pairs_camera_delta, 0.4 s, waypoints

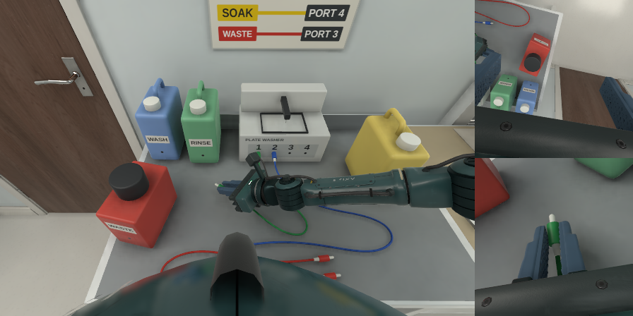R -36 83 642, -73 3 68, 54 -59 60, 14. L -286 -97 38, 0 67 74, -100 0 0, 110. Base. Head 0 48. Camera 579, 0 -67 -74

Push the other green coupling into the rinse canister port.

R: position x=-18 y=-25 z=-7 rotation rx=-5.3 ry=+7.2 rz=+14.3 grip=-13 | L: position x=+0 y=+0 z=+0 | base forward=+0 left=+0 turn_left=+0.0
